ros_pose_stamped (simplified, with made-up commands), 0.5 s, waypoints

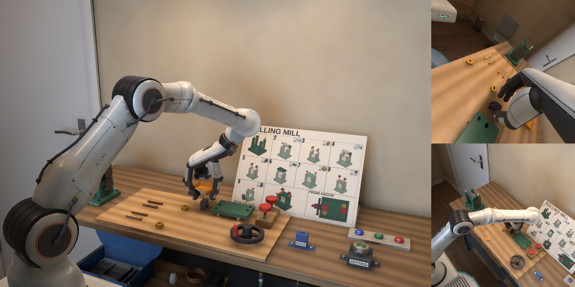R 662 -70 67, 8 2 -100, -17 99 0, 36, tips 21 38 177, 33 95 178, 9 95 178, -14 57 94, -31 55 84. Base. Camera -454 -642 609, 87 41 -28, 43 -90 0
pose: {position: {x: 0.6617, y: -0.0697, z: 0.0665}, orientation: {x: -0.083, y: 0.996, z: 0.005, w: 0.041}}
gripper: {position: 0.0361}
thumb: {thumb_x: 0.0214, thumb_y: 0.0377, thumb_z: 0.1768}
index: {index_x: 0.0333, index_y: 0.0950, index_z: 0.1784}
middle: {middle_x: 0.0088, middle_y: 0.0953, middle_z: 0.1781}
ring: {ring_x: -0.0138, ring_y: 0.0568, ring_z: 0.0935}
little: {little_x: -0.0305, little_y: 0.0554, little_z: 0.0842}
base: {forward: 0.0000, left: 0.0000, turn_left: 0.000}

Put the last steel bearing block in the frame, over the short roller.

pose: {position: {x: 0.6611, y: -0.0691, z: 0.0474}, orientation: {x: -0.083, y: 0.996, z: 0.006, w: 0.043}}
gripper: {position: 0.0224}
thumb: {thumb_x: 0.0216, thumb_y: 0.0469, thumb_z: 0.1759}
index: {index_x: 0.0333, index_y: 0.0871, index_z: 0.1778}
middle: {middle_x: 0.0088, middle_y: 0.0887, middle_z: 0.1776}
ring: {ring_x: -0.0138, ring_y: 0.0572, ring_z: 0.0935}
little: {little_x: -0.0299, little_y: 0.0552, little_z: 0.0838}
base: {forward: -0.0001, left: -0.0002, turn_left: 0.000}
